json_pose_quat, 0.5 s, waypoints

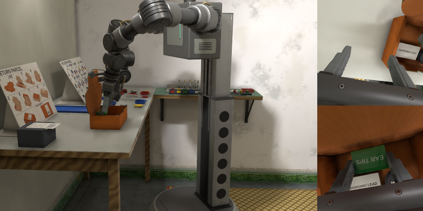R 527 30 66, 42 -19 -89, -41 -91 1, 61. L 546 217 131, 15 -18 -97, -39 -92 11, 70. Base. Camera 816 1665 459, -33 -92 -22, -94 33 0
{"right": {"position": [0.527, 0.030, 0.066], "rotation": [0.053, 0.951, -0.200, 0.231], "gripper": 0.061}, "left": {"position": [0.546, 0.217, 0.131], "rotation": [0.074, 0.975, -0.191, 0.089], "gripper": 0.070}, "base": [0.000, 0.000, 0.000]}

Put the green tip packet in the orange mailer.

{"right": {"position": [0.526, 0.028, 0.024], "rotation": [0.051, 0.950, -0.200, 0.236], "gripper": 0.058}, "left": {"position": [0.545, 0.217, 0.130], "rotation": [0.073, 0.975, -0.192, 0.089]}}
